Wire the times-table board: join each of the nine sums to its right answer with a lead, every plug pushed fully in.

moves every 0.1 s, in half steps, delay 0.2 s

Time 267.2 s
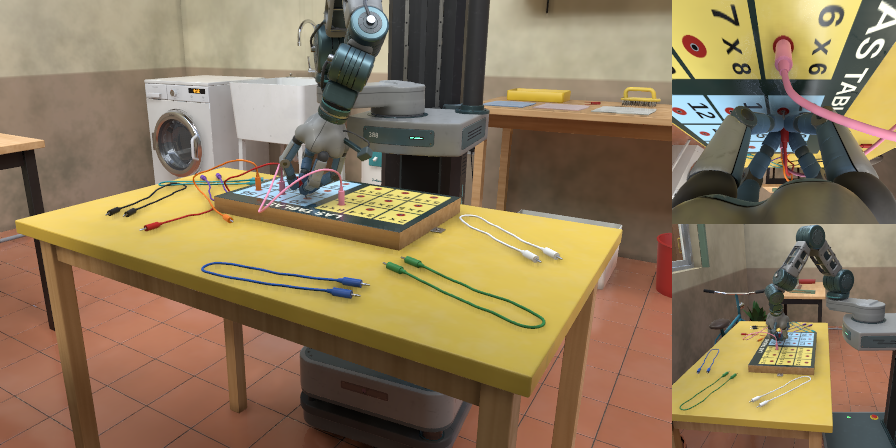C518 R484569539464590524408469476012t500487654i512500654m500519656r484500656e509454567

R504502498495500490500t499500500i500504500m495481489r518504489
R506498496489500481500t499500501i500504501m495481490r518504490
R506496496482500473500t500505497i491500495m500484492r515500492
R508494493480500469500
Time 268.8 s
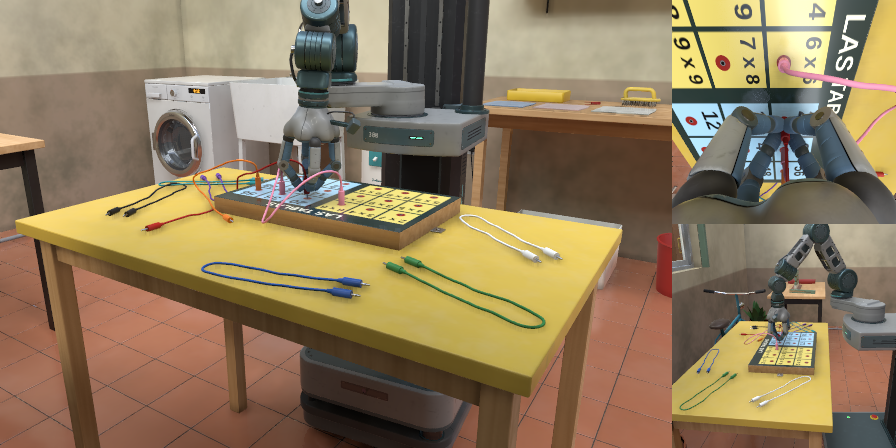C518 R487568538497600503402497481010t500489653i510500653m500518656r485500655e495448583

R498508500500498498500m500485493
R496506502
R494506504
R494506504
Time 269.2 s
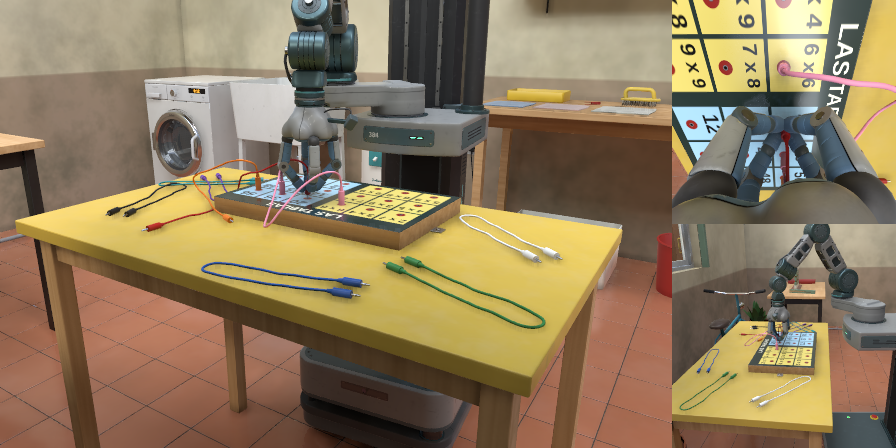C518 R487568537499600501402500480009t500489653i510500653m500517655r486500655e494448583

hold
hold
hold
hold
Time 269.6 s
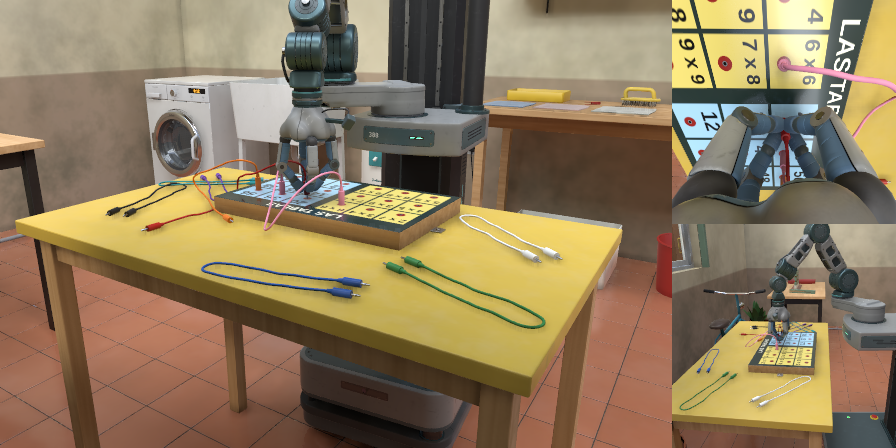C518 R486568538500600500402500480009t500489653i510500653m500517656r486500655e493448584

Ri492500496
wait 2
R500504504t500506497i489500493m500482490r517500490
Rt500513492i478500485m500471481r528500481
R500506504t500519487i470500476m500463472r536500472
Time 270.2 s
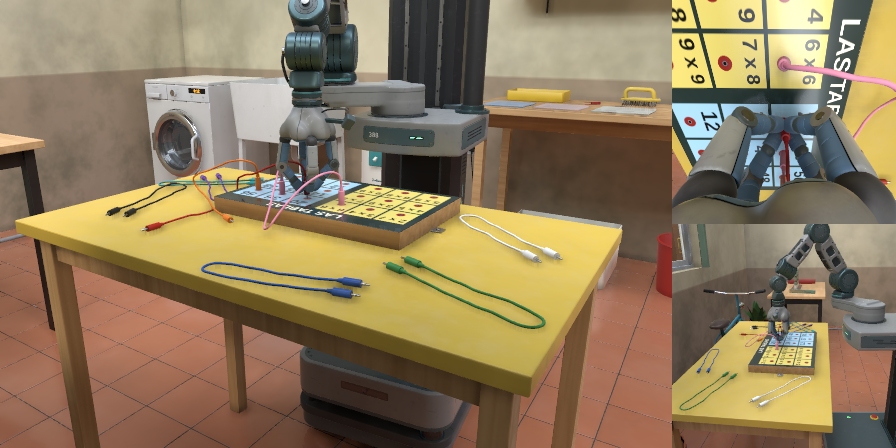C518 R486568538500600500402500480009t500489653i510500653m500517656r486500655e493448584

R500510504i471500477
R500514502r535500473
R500520502m500464473
R500520502
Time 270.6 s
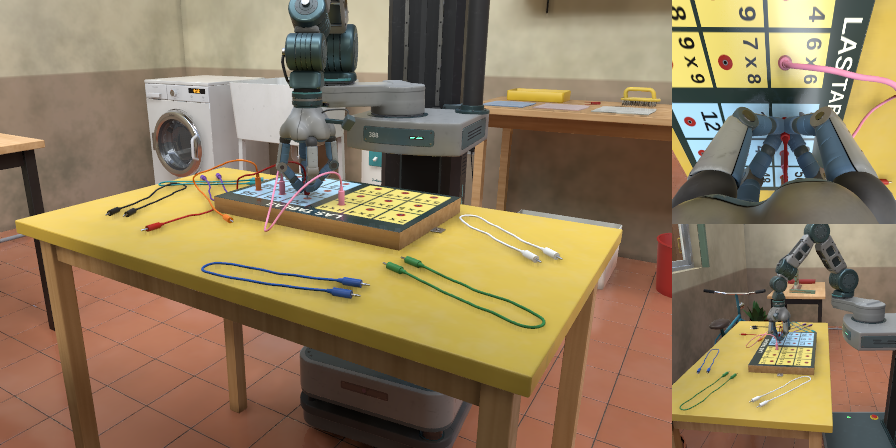C518 R486569538500600500402500480006t500491652i509500652m500516655r486500655e493448584

R500526502
R500530502
R500530502
R498530502t500516489
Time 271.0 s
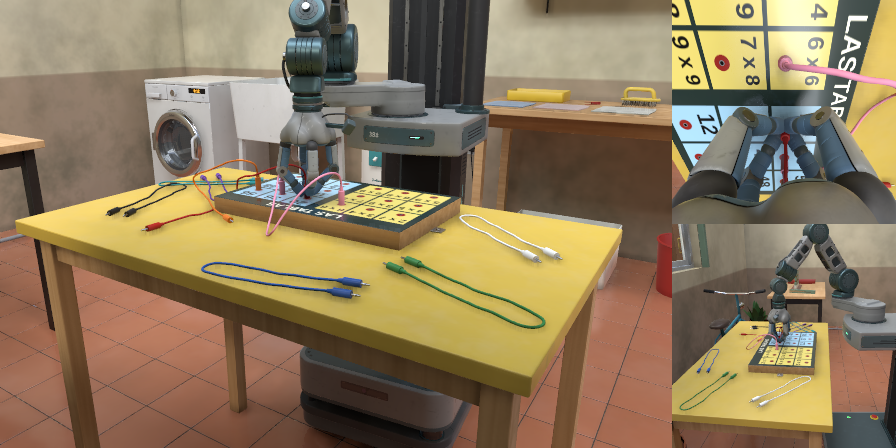C518 R486571538500600500402500480005t500492652i509500652m500516655r486500655e493449582

R498532502
hold
R498530502i472500479
R498522502
R498514502
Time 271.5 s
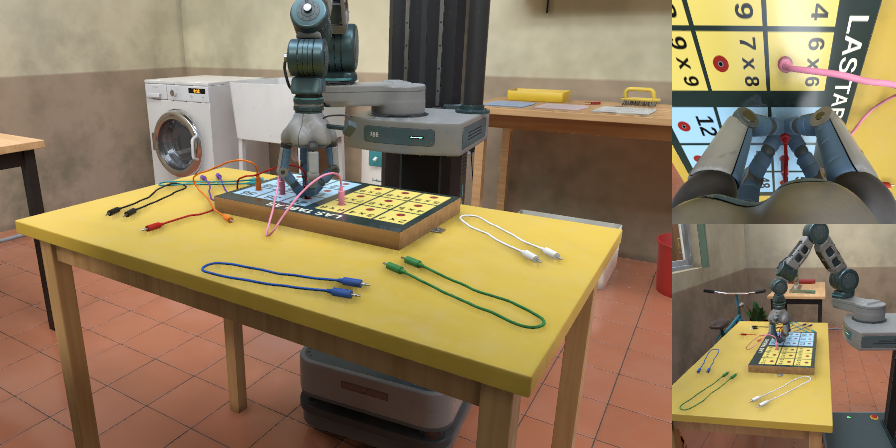C518 R486571538499600500402499480005t500492651i509500652m500516655r487500654e493449582

R498508502
R498504502i472500478
hold
hold
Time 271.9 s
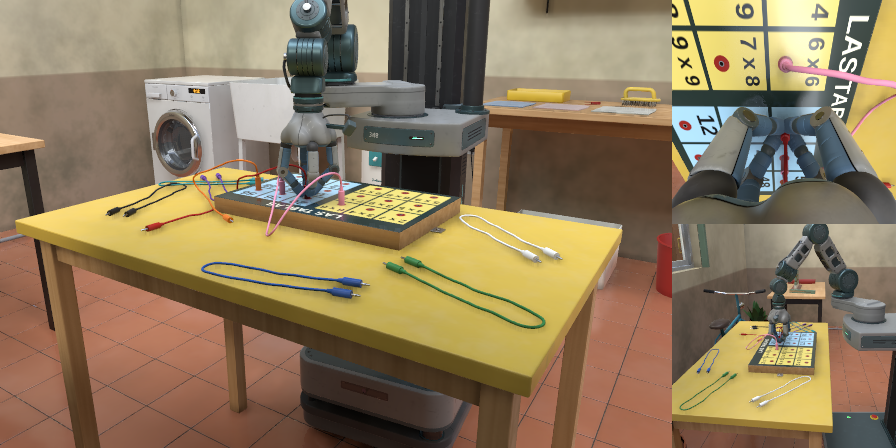C518 R486571538499600500402499480005t500492652i509500652m500516655r486500655e493449582

R500500502
R498496502
hold
hold
R500498500m500464474
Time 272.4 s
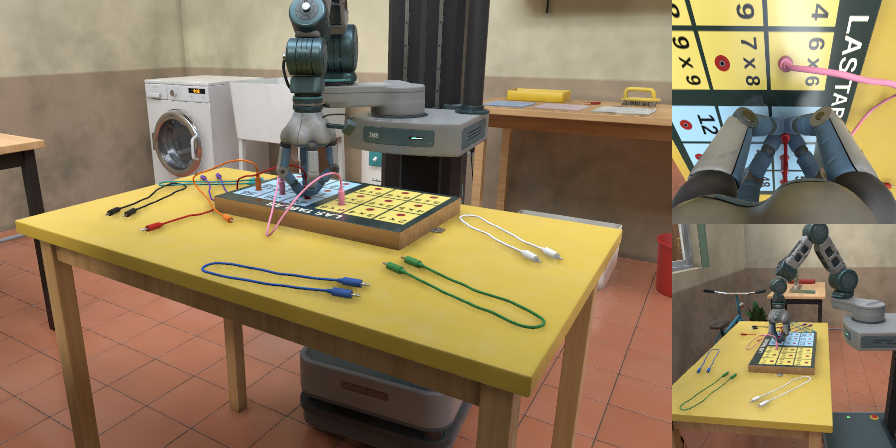C518 R486570538500600500402500480005t500492652i510500652m500516655r486500655e493449582

R500500500t500508495i481500487m500473483r525500483
Rt500494502i500500499m500492496r505500496
Rt500484505i514500505m500507502r490500502
Rt500483505i517500505m500510502r488500502
R500500500i517500505m500510502r487500503
R500496500t500495502i508500503r493500502
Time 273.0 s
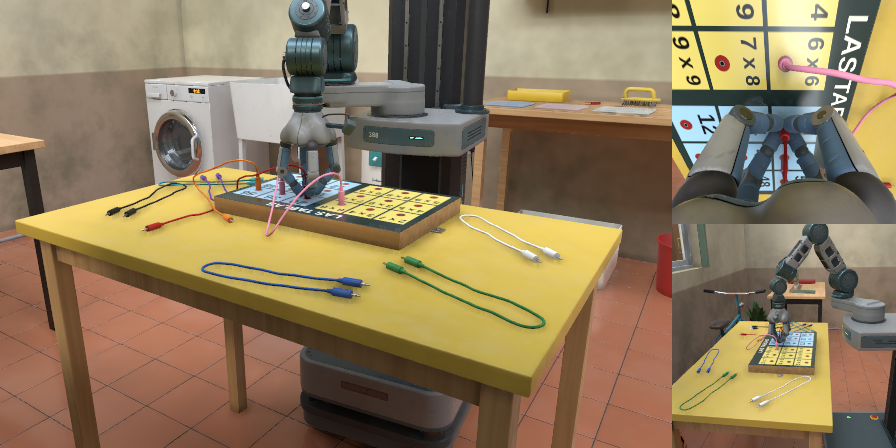C518 R486570538500600501402500480023t500479656i518500655m500521656r480500656e493449582

R500492500i502500501m500502501r498500501
R500482500m500499500r501500500
R500476500
R500476500
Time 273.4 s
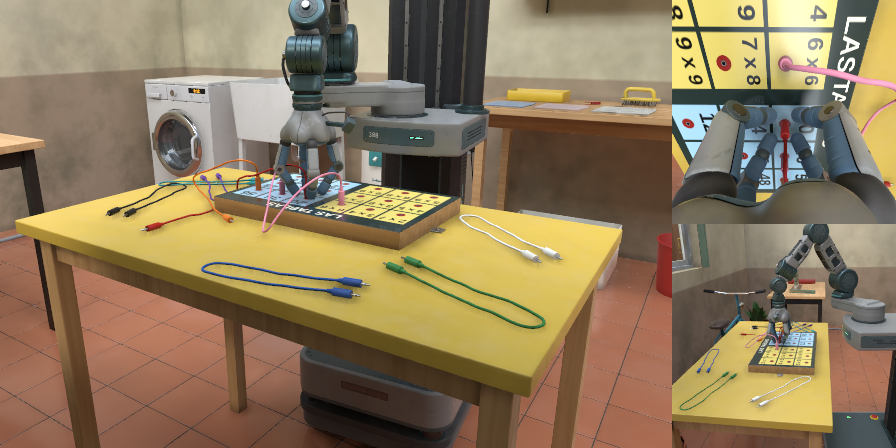C518 R486568538500600501402500480033t500474658i526500658m500527658r473500658e494448584

R500476500
R500454500
R498430498
R484416497
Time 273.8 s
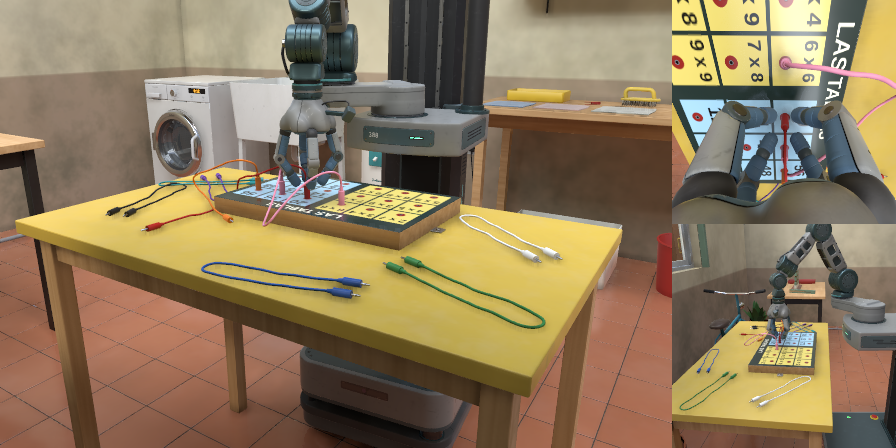C518 R486563538500600501402500480033t500474658i526500658m500526658r474500658e494446586

R464420494500498500500
R433440488500494500500
R407466484502492500500e466514498
R390492481502492500500
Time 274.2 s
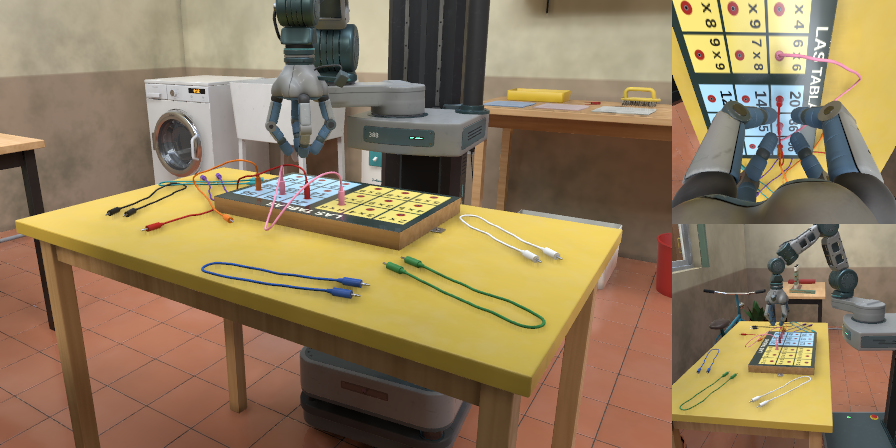C518 R481547537500600500402500479033t500474658i526500658m500526658r474500657e494441595

R385510484500490500500t500495500i505500500m500505500r495500500
R385532482500490500500t500483500i517500500m500517500r483500500
R386554482500490500500t500480500i520500500m500520500r480500500
R388572481498490502500
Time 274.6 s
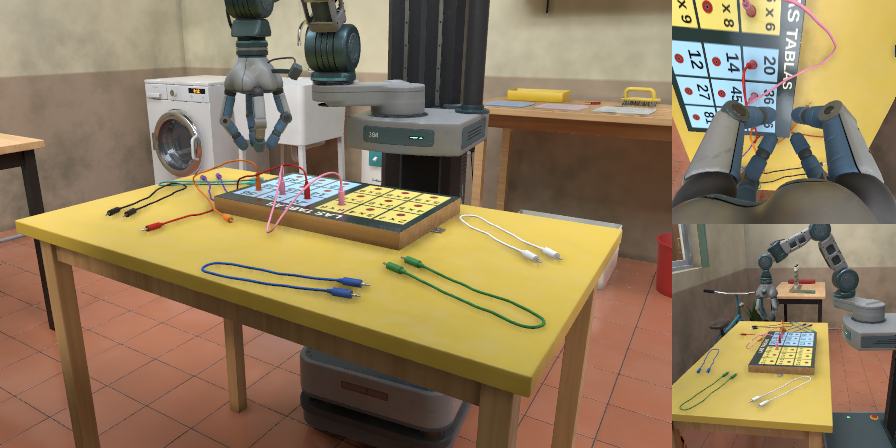C518 R458545534500600501404501472037t500472658i528500658m500528658r472500657e486446592

R394580481498492502500
R417578486498494502500
R443570490498496502500
R472546494
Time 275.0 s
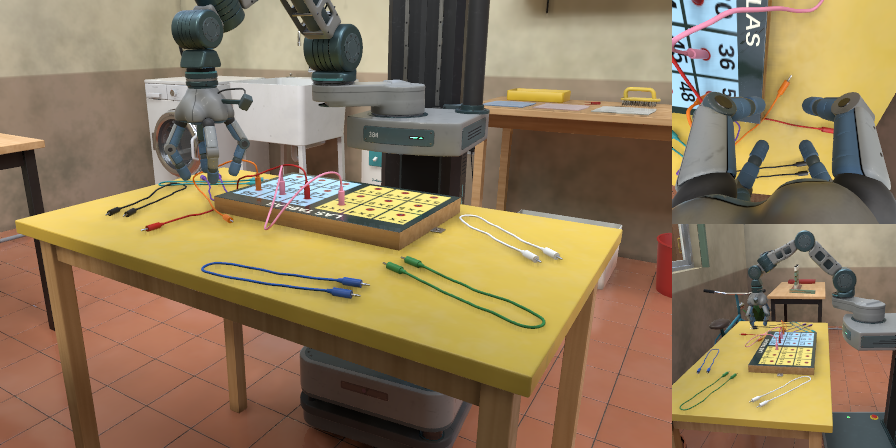C518 R435560530501600501406501466073t500454658i546500658m500545658r454500658e472457582

R492522499
R500508498500498502500
R502504500
hold
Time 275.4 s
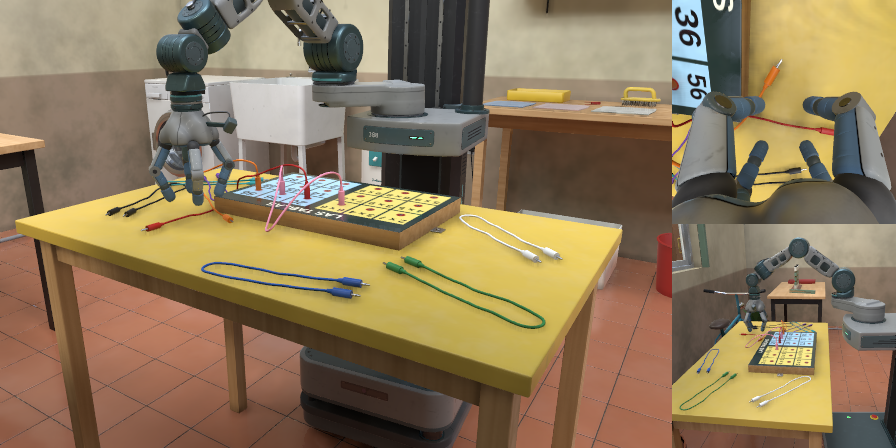C518 R430569529500600500406500465074t500453658i547500658m500546658r454500658e466465577

R500502500
R500500500
hold
hold
hold
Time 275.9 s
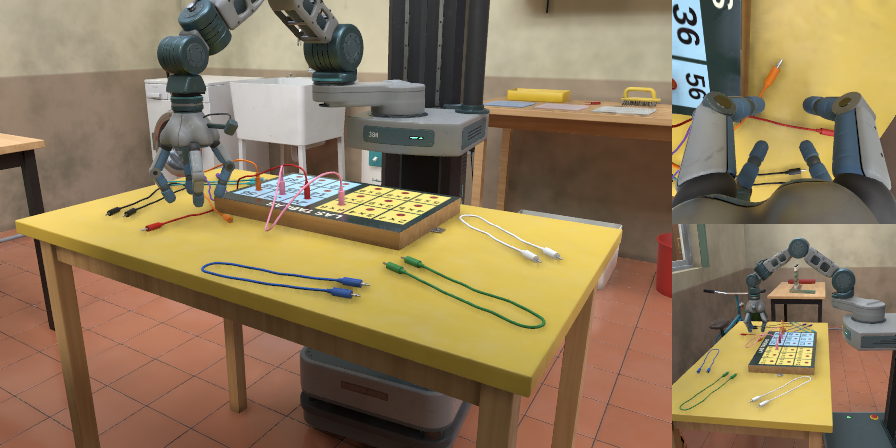C518 R430569529500600501407500464074t500453658i547500658m500546658r454500658e466465577

R508504495498502500500
R515506491
R531512484500504500500
R543518477500506500500
R537524479500506500500
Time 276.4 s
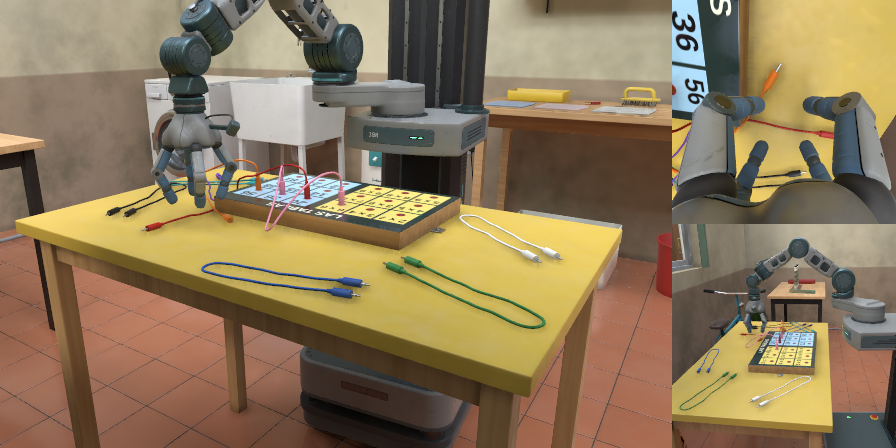C518 R431570528500600500406500465074t500453658i547500658m500546658r454500658e467465577

R523528488
R510528495
R504526498
R500520500
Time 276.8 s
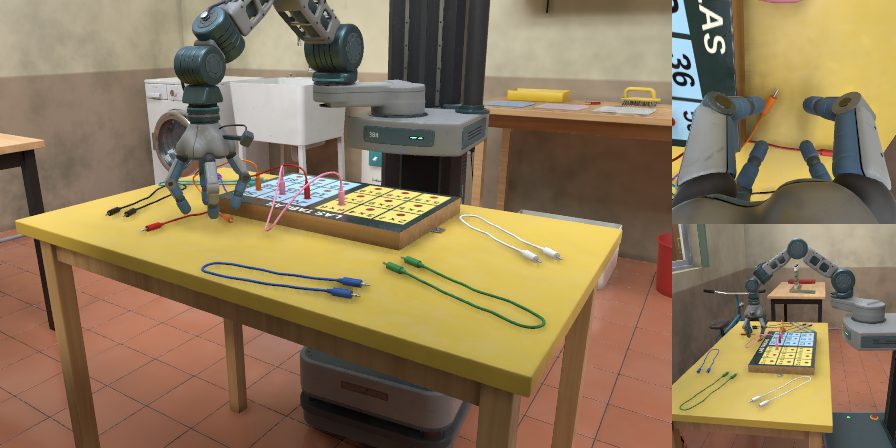C518 R439575524500600500405500469074t500453658i547500658m500546658r454500658e470467572

R498514500
R496506496
R492502495
R481500489
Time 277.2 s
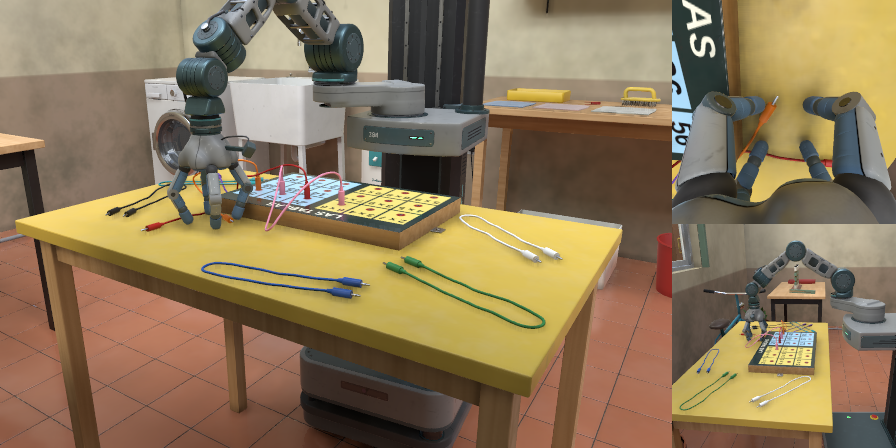C518 R439579524500600500405500469074t500453658i547500658m500546658r454500658e469468571

R471500484e488522497
R467500480
R467500482
R477500486
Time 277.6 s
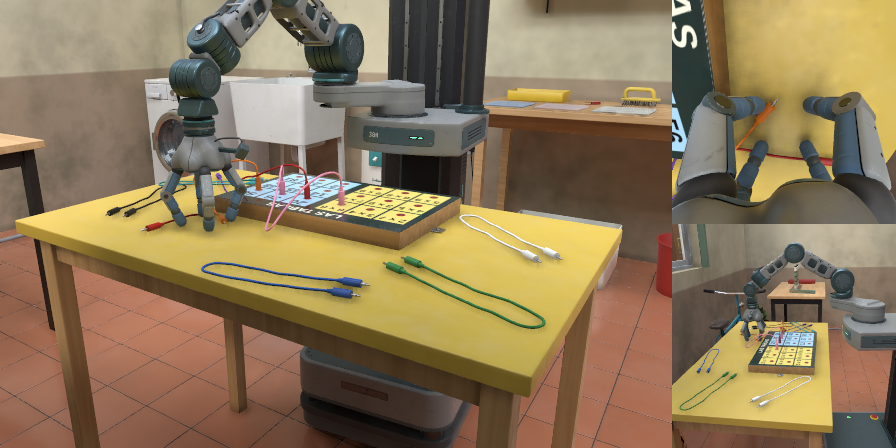C518 R435579522500600500405500469074t500453658i547500658m500546658r454500658e467471570

R487498491t500507500i493500500m500494500r506500500
R496490496t500513500i487500500m500488500r512500500
R498478500t500513500i487500500m500488500r512500500
R500456506500504500500t500513500i487500500m500487500r512500500
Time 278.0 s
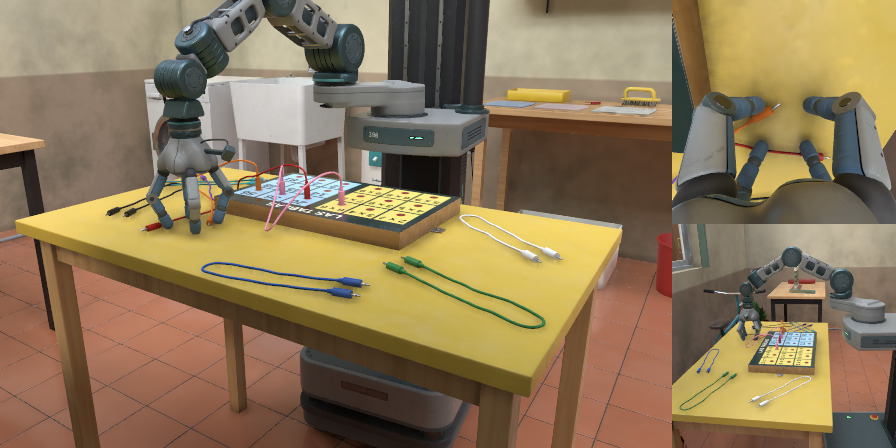C518 R430579519500600500405500469072t500454658i546500658m500545658r454500658e465475568

R501436512500508500500t500506500m500488500r512500500
R503432520500514500500t500506500i494500500m500494500r505500500
R504444526500518500500t500504500i495500500m500495500r505500500
R502468530500520500500t500505498i495500498m500496498r503500498
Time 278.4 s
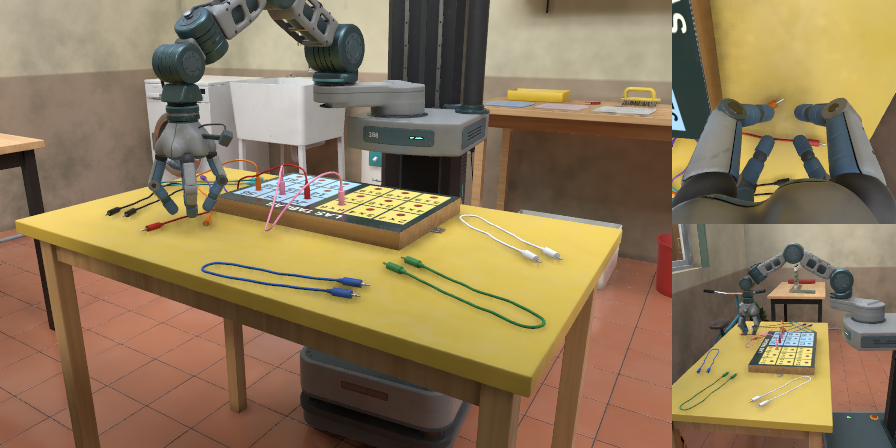C518 R430571520500600500404500471041t500470658i531500658m500531658r469500658e466469571

R502492530500520500500t500508497i489500496m500490496r510500496
R501516522502516498500t500501500i499500500m500499500r502500500
R503530512502510498500
R500530506500504500500
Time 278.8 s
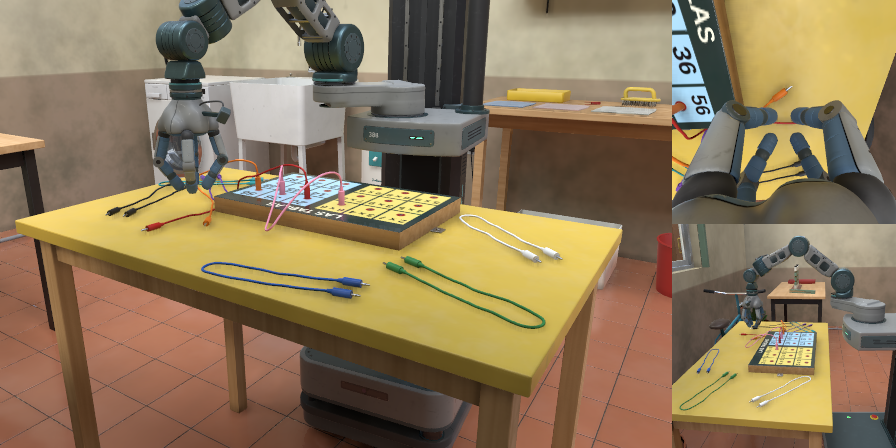C518 R430563526499600499401499485029t500476656i524500656m500524656r475500656e468463577

R500520502
R500512500
hold
R500504500
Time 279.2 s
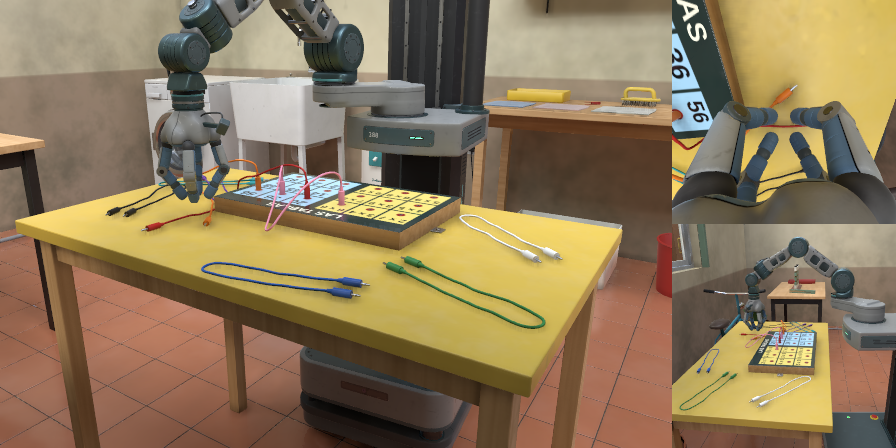C518 R431568527500600500401500489031t500475658i525500657m500525657r475500657e467464576

hold
R500500500
hold
hold
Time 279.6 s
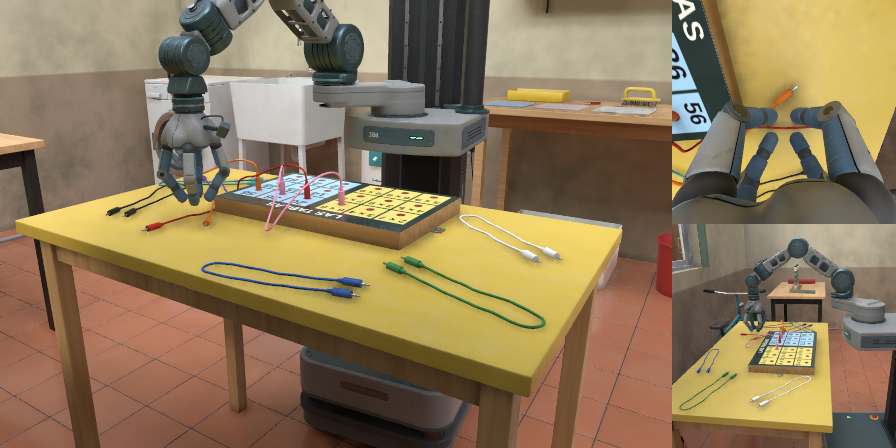C518 R431570527500600500401500489031t500475658i525500658m500525657r475500657e467465576

hold
R502502498500504500500
R506504496500510500500
R515506489502522500500
R523508482500534500500
R527514478500540500500
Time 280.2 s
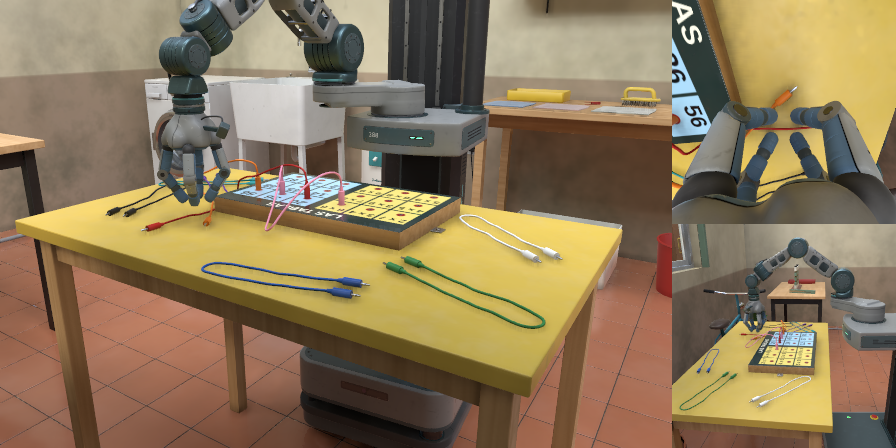C518 R431570527500600500400500493031t500475658i525500658m500525657r475500657e467465575

R525516480500540500500e509510485
R517520487500528500500
R510522493500514500500
R504520498500506500500
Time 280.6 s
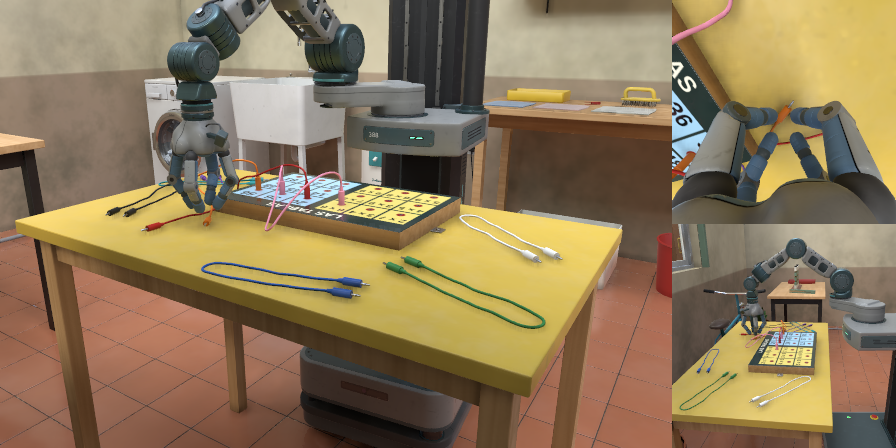C518 R437573522500600500402500522031t500475658i525500658m500525657r475500657e469466571

R502518500
R500514502
R498512500
R500510498
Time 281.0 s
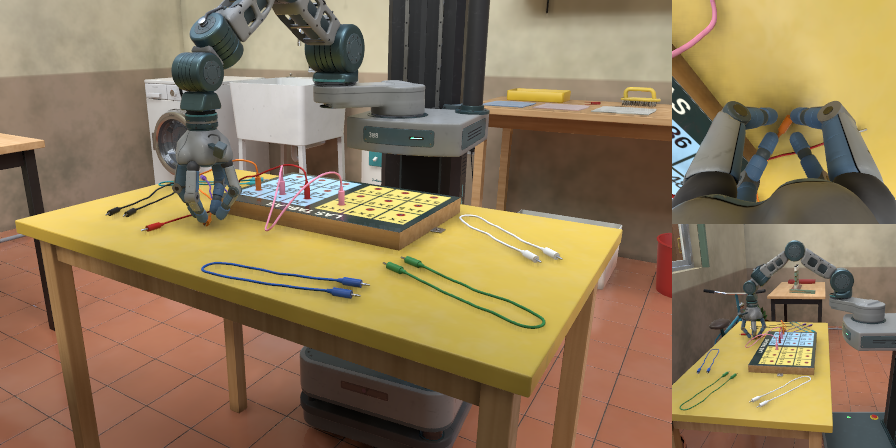C518 R438577522500600501404500526031t500475658i525500658m500525657r475500657e469468570

R500510500t500505500i495500500m500495500r504500500
hold
Rt500506500i495500500m500495500r505500500
R500498500t500505500i495500500m500495500r505500500
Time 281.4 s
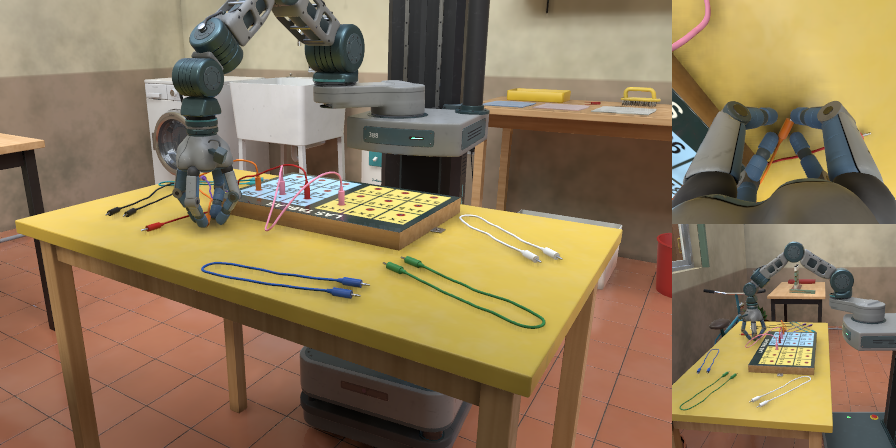C518 R437579522500600500403500526030t500476658i525500658m500524657r475500657e469469569

Rt500501499i498500499m500498499r502500499
R500498500t500503498i493500497m500494497r506500497
R500496500t500506496i487500493m500488493r512500493
R500492500t500510495i482500491m500482491r518500491
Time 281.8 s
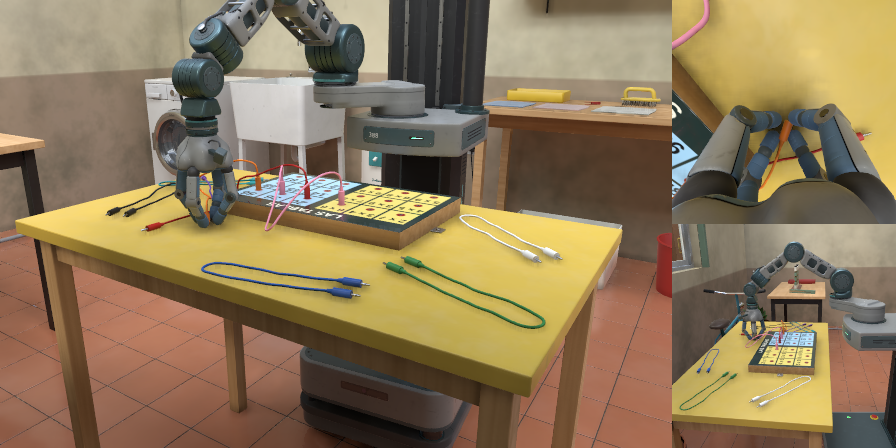C518 R437579522500600500403500526019t500482658i522500658m500520658r478500658e469469569

R500488500
R500484500i492500496m500485492r517500492
R500482500t500503498i495500497m500485491r517500491
R500480500i496500498m499484491
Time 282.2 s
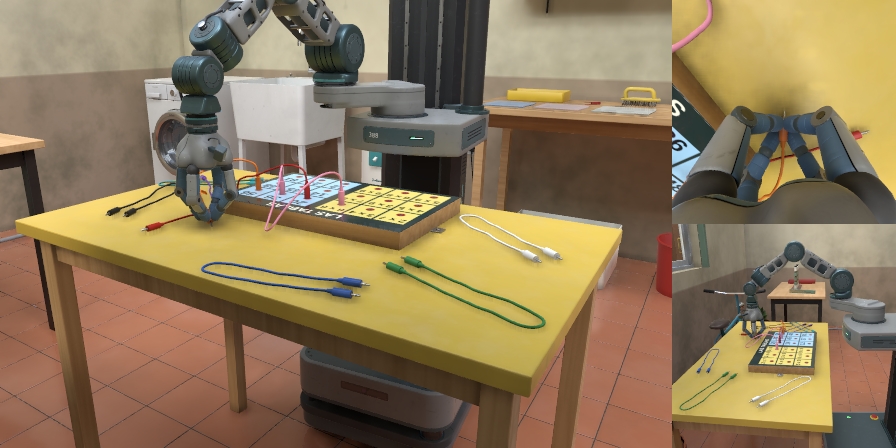C518 R437578522500600500403500526010t500488654i511500653m500517656r481500656e469468570

R500480500m499484492
R500488500m499486492
Ri496501498m499486492
Ri496501498m498485491r517501491
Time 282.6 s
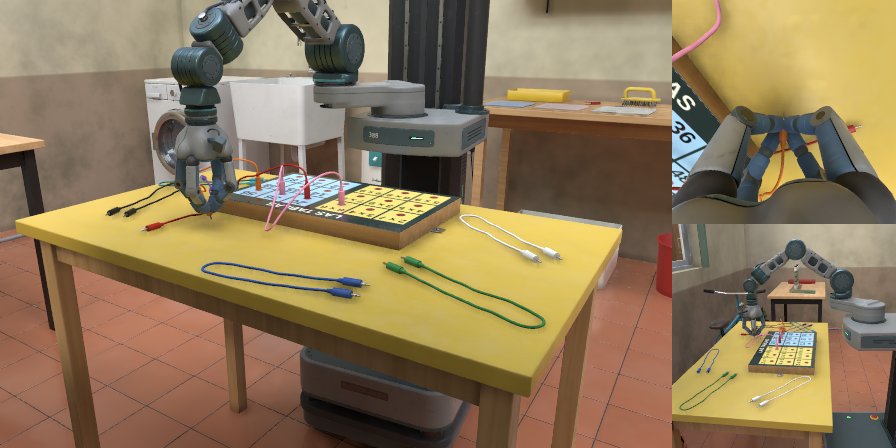C518 R437574522500600500403500526009t500488653i511500653m500516656r481500656e470466571

Ri496501498m498485491r517501491
Ri496501498m498485491r517501491
Ri497501498m498485492r517501491
R502498500t499502499i497501499m497485492r517501491
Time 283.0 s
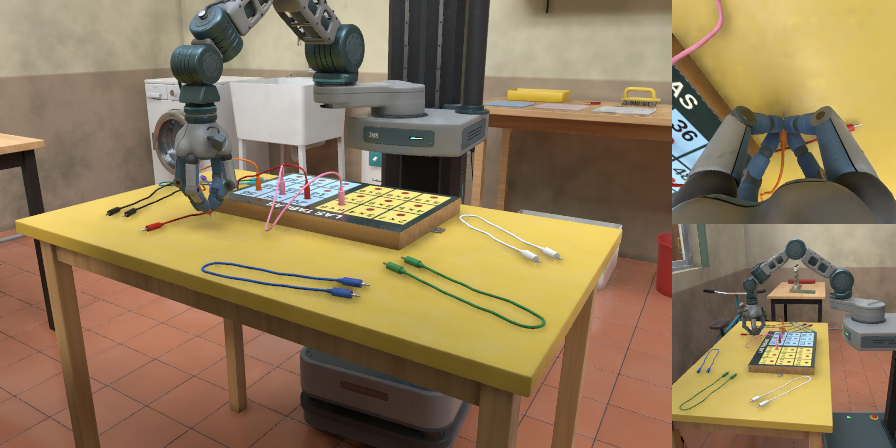C518 R437573522500600500403500526009t500488653i511500653m500516656r481500656e470466571

R502492500t499502499i497501499m497485492r517501491
R502480500500498500500i497502499m497485492r517502491
R504456502500496500500i497502499m497485492r517502491
R516432505500492502500t499502499i497502498m497484491r517502490
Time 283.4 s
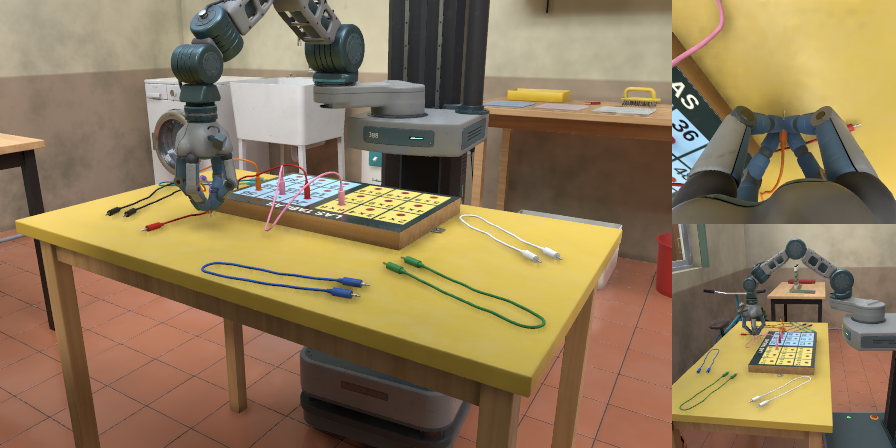C518 R438572522500600500403500526009t500488653i511500653m500517656r481500656e470466571

R545414513499480508500t499502499i497502499m496484491r518502490
R578406521499466512500t499502499i498502499m496484491r517502490
R606406527501454518500t499502499i498502499m496484491r517502490
R622416530503446520500t499502500i498502499m496484491r517502491
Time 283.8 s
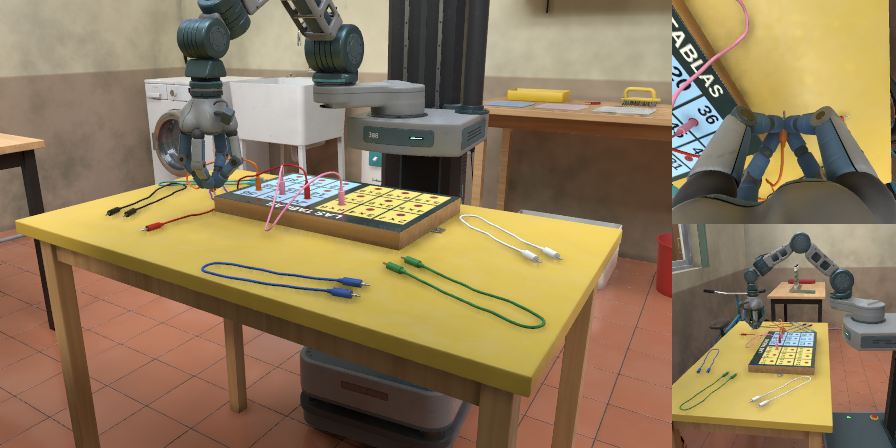C518 R442560523497600499402497518009t500488653i511500653m500517656r481500656e476457576

R627440534505442522500t499502500i498502500m496484491r517502491
R627464536507442522500t499502500i499502500m496484491r517502491
R627486534510442523500t499502499i499502500m496484491r517502491
R627500534512442523500t499502499i499502500m496484491r517502491
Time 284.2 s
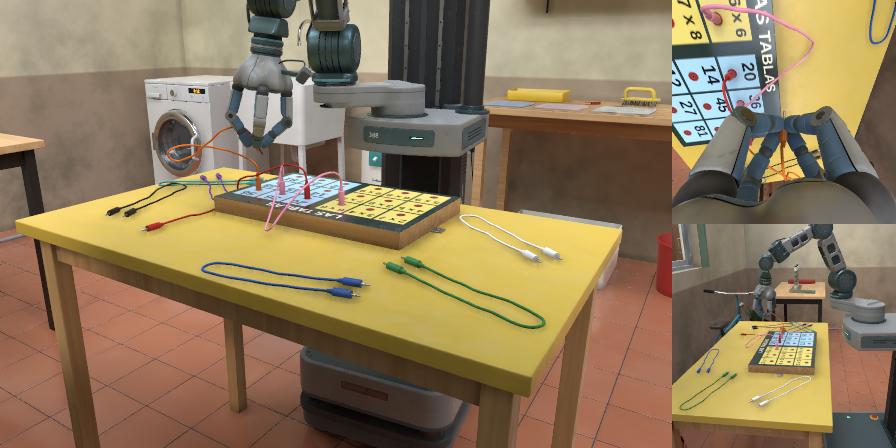C518 R465542529484599496403483482009t500488654i512500654m500517656r481500656e494442592

R625506534516444523500t499502499i499502500m495484491r517502491
R621512534518446525500t499501499i499503499m495484490r518502490
R612530530518450523500t499501499i499503499m495484490r518502490
R598548525515458519500t499501499i500503499m495484490r518502490e559512458
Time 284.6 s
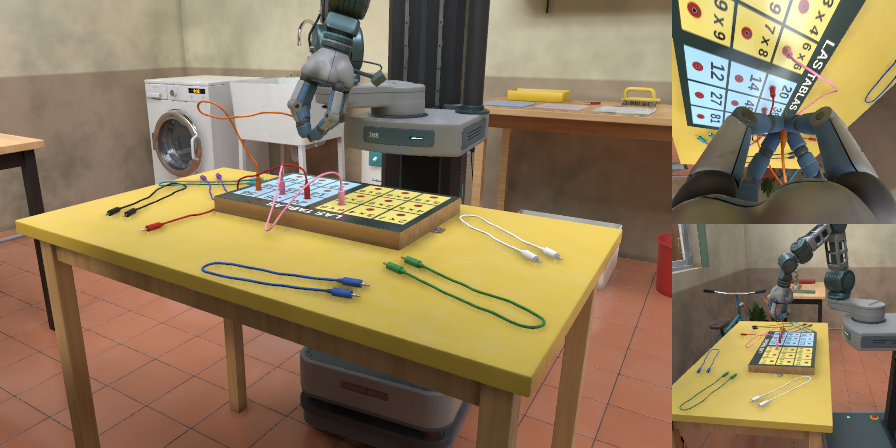C518 R491541537469595493423471443009t500488654i512500654m500517656r481500656e505438599

R563564518511472513500t499501499i500503500m495484490r518503490e557520456
R533574512506486506500t499501500i500503501m495484491r518503491
R512574503t499501500i500503501m495484491r518503490
R504564500t499501500i500503501m495484491r518503490
